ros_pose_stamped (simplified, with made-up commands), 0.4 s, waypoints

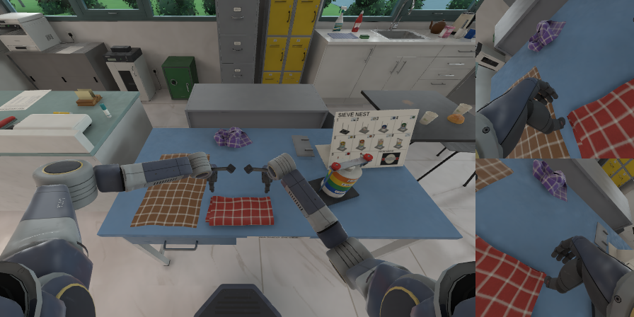R 533 -122 892, -18 1 -98, 98 -1 -18, 44, tips 15 17 124, 21 76 125, 4 76 125, -13 77 121, -28 78 109. L 537 108 893, -18 0 -98, -98 1 18, 44, tips 15 -18 124, 21 -76 125, 4 -76 126, -13 -76 122, -28 -79 110. Base. Head 0 48. Camera 113 0 1539, 67 0 -75, 0 -100 0
right_pose: {position: {x: 0.5330, y: -0.1223, z: 0.8921}, orientation: {x: -0.710, y: -0.699, z: 0.061, w: 0.066}}
right_gripper: {position: 0.0438}
right_thumb: {thumb_x: 0.0146, thumb_y: 0.0173, thumb_z: 0.1241}
right_index: {index_x: 0.0210, index_y: 0.0762, index_z: 0.1252}
right_middle: {middle_x: 0.0040, middle_y: 0.0761, middle_z: 0.1250}
right_ring: {ring_x: -0.0127, ring_y: 0.0766, ring_z: 0.1215}
right_little: {little_x: -0.0280, little_y: 0.0782, little_z: 0.1094}
left_pose: {position: {x: 0.5375, y: 0.1081, z: 0.8929}, orientation: {x: 0.701, y: -0.708, z: -0.063, w: 0.063}}
left_gripper: {position: 0.0436}
left_thumb: {thumb_x: 0.0149, thumb_y: -0.0176, thumb_z: 0.1245}
left_index: {index_x: 0.0210, index_y: -0.0764, index_z: 0.1251}
left_middle: {middle_x: 0.0036, middle_y: -0.0760, middle_z: 0.1256}
left_ring: {ring_x: -0.0129, ring_y: -0.0764, ring_z: 0.1218}
left_little: {little_x: -0.0277, little_y: -0.0790, little_z: 0.1095}
base: {forward: 0.0000, left: 0.0000, turn_left: 0.000}
head: {pan: 0.001, tilt: 0.839}

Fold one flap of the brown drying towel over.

right_pose: {position: {x: 0.5328, y: -0.1235, z: 0.8920}, orientation: {x: -0.710, y: -0.699, z: 0.061, w: 0.066}}
right_gripper: {position: 0.0441}
right_thumb: {thumb_x: 0.0148, thumb_y: 0.0171, thumb_z: 0.1241}
right_index: {index_x: 0.0210, index_y: 0.0763, index_z: 0.1251}
right_middle: {middle_x: 0.0041, middle_y: 0.0758, middle_z: 0.1249}
right_ring: {ring_x: -0.0127, ring_y: 0.0772, ring_z: 0.1215}
right_little: {little_x: -0.0279, little_y: 0.0776, little_z: 0.1094}
left_pose: {position: {x: 0.5373, y: 0.1069, z: 0.8930}, orientation: {x: 0.701, y: -0.708, z: -0.063, w: 0.063}}
left_gripper: {position: 0.0438}
left_thumb: {thumb_x: 0.0151, thumb_y: -0.0170, thumb_z: 0.1244}
left_index: {index_x: 0.0209, index_y: -0.0757, index_z: 0.1251}
left_middle: {middle_x: 0.0036, middle_y: -0.0761, middle_z: 0.1255}
left_ring: {ring_x: -0.0128, ring_y: -0.0766, ring_z: 0.1218}
left_little: {little_x: -0.0277, little_y: -0.0792, little_z: 0.1095}
base: {forward: 0.0021, left: 0.0412, turn_left: -0.002}
